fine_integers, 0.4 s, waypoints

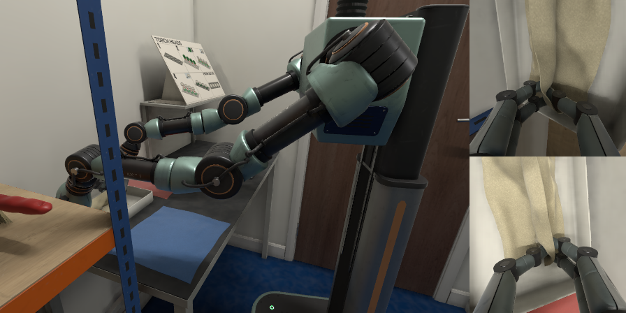R 738 -12 793, 41 23 -88, 90 -23 36, 0, tips 0 -5 142, 12 4 145, -12 2 145. L 752 168 796, 53 -11 -84, -82 18 -54, 0, tips 0 1 142, 12 -6 146, -12 0 142. Base. Camera 233 691 1216, 11 -93 -34, -99 -13 3
73846,-1181,79259,22842,18856,7333,0,0,-506,14228,1151,440,14519,-1151,243,14529,75222,16817,79570,-17035,21136,-6071,0,0,117,14249,1151,-643,14559,-1152,10,14233,0,0,0

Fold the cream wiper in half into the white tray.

73859,-1191,79239,22841,18863,7337,3277,0,-2483,14589,1151,2337,14693,-1152,2381,14716,75274,16839,79528,-17365,21526,-5512,3710,0,2592,14570,1151,-2391,14701,-1151,-2511,14720,7,3,2
